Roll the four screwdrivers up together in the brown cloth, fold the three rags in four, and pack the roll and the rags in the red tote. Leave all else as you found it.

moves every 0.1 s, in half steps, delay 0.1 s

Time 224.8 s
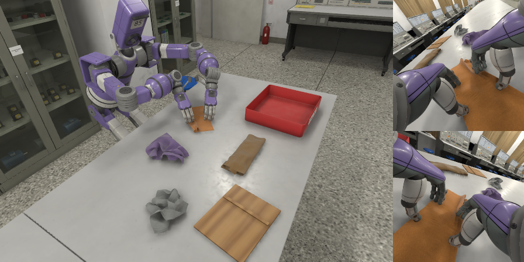C536 R479686532518598502528497404053t515513624i521580625m504581625r488581622e411640502 L501686536483598496492503600054t515489624i521421625m504420625r487420622e489632633

Ri500495500m500495500r500495500 Li500505500m500505500r500505500
Rt500504500i500495500m500495500r500495500 Lt500495500i500504500m500505500r500505500
Rt500504500i500495500m500496500r500495500 Li500504500m500505500r500506500
Rt500504500i500495500m500496500r500495500 Lt499495500i500504500m500505500r500506500
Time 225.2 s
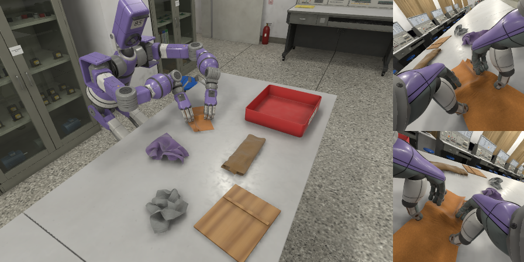C536 R479687532518598502528497404044t515516624i521574625m504576625r488574622e411640502 L501686536483598496492503600044t516485624i521427625m504426625r487427622e489632633

Rt500504500i500495500m500496500r500494500 Lt499495500i500504500m500505500r500506500
Rt500505500i500495500m500496501r500494500 Lt499495500i500504500m500505500r500506500
Ri500495500m500496501r500494500 Lt500495500i500504500m500505500r500506500
Rt499505500i500495500m500496500r500494500 Lt500495500i500504500m500505500r500506500
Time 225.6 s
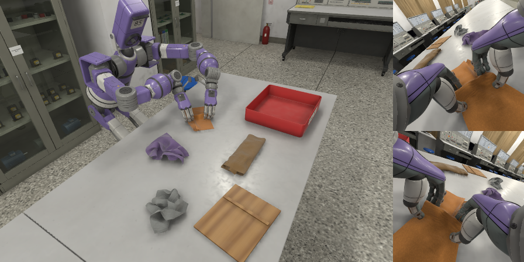C536 R479686532518598503528497404036t516519624i521568625m504572625r488568622e411640502 L501686536483598496492503600035t515481625i521431625m504431625r487433622e489632633

Rt499505500i500495500m500495500r500494500 Lt500494500i500504500m500505500r500506500
Rt499505500i500495500m500496500r500494500 Lt500494500i500504500m500505500r500506500
Rt500505500i500495500m500496501r500494500 Lt499494500i500504500m500505500r500506500
Rt500505500i500495500m500496501r500494500 Lt499494500i500504500m500505500r500506500
